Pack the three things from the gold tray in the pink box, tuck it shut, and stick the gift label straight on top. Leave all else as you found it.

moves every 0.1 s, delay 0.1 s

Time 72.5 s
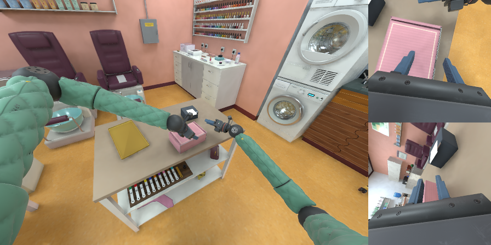C539 R540641430423512562543583537028e632657282 L514636393551576541555508417068e376536347 E498539

R490504523487496513500 L475472534499500494500e491470489
R490503523488497512500 L475476535499501494500e495471491
R491504522488497512500 L478481531499500495500e499478494
R492503522487496513500 L483484523499500496500e498490496
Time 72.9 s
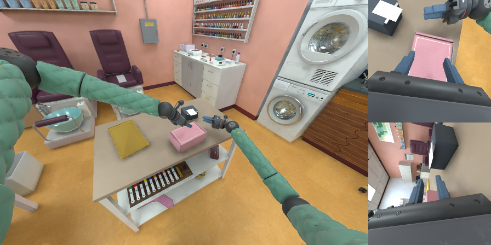C539 R536643441417508556523595521028e622659291 L504625408557572539555502417068e371524341 E498539

R491502521487496513500 L491491511e498501499
R490502521487497513500 L496496503500500499500e502502502
R492501518489497511500 Le506501504
R494500514492498508500
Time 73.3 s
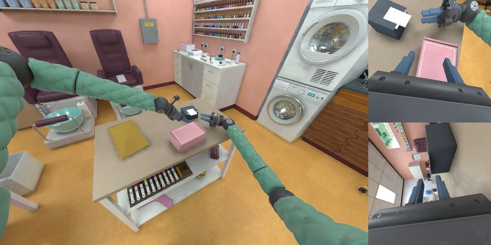C539 R533645450413501550504600504028e612659300 L502623411559571539555500417068e369524340 E498539

R497499507496499504500
hold
R500498499
hold
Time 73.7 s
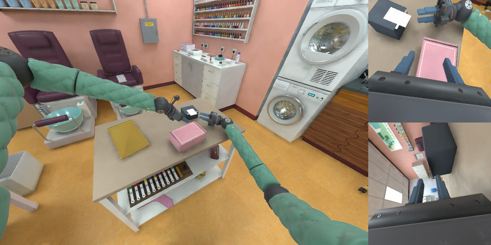C539 R532645452413500549500600500028e610659302 L502623411559571539555500417068e369524340 E498539

hold
hold
R501499500 L501500498
hold
hold
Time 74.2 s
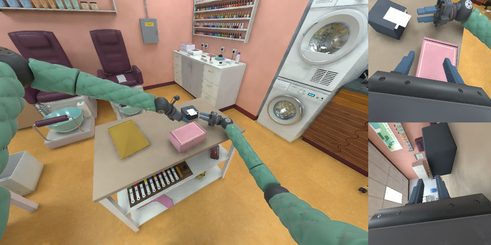C539 R532645452413500549500600500028e610659302 L502623411559571539555500417068e369524340 E498539

hold
R492498502500501500500 L500499498500500500497
R484499504
R482499506500501500500
R483498507 L500499498500500500497
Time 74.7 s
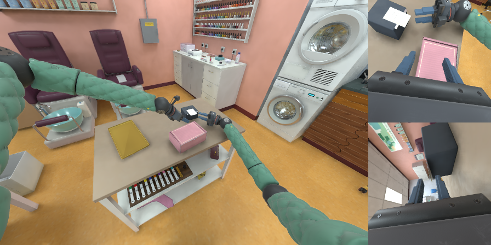C539 R528645453413500550500600500028e607659304 L502623411559571539555500417065e369524340 E498539

R484498507 L500499498
R487498506 L500499498500500500497
R493498504
L500499498500500500497
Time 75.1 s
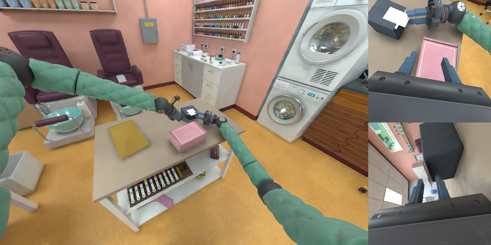C539 R522645457414500550500600500028e604658307 L502624411559571539555500417059e369524340 E498539

hold
R500498498500500500497 L501499498500500500497
hold
R500498499500500500497 L500499498500500500497
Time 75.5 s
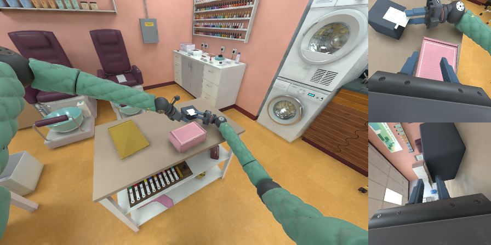C539 R522645457414500550500600500025e604658307 L502623411559571539555500417053e369524340 E498539

hold
R499498499500500500497 L500499498501500500497
hold
R500498499500500500497 L500499498500500500497
